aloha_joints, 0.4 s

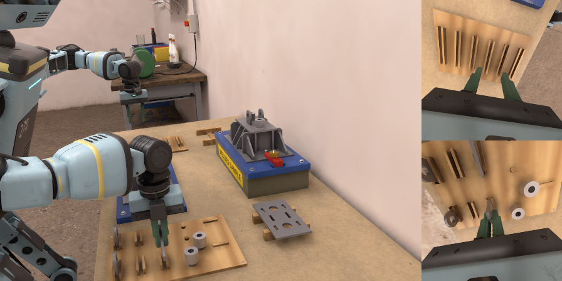R joints 75 73 -64 106 -103 84 122, 434 -428 62, 0 0 -100, 100 0 0, 5. L joints 126 72 -113 114 91 -79 -49, 427 381 130, 0 -1 -100, -100 -1 0, 43. Torso joints 446. Base. Camera 411 -1134 536, 20 92 -33, 97 -24 -7
[2.201, 1.251, -1.973, 1.986, 1.582, -1.385, -0.847, 0.39, 1.315, 1.267, -1.116, 1.850, -1.793, 1.468, 2.128, 0.05, 0.446, 0.000, 0.000, 0.000]

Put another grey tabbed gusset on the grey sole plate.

[2.200, 1.251, -1.973, 1.986, 1.582, -1.385, -0.848, 0.39, 1.406, 1.176, -1.079, 1.952, -1.771, 1.625, 1.957, 0.00, 0.446, 0.000, 0.000, 0.000]
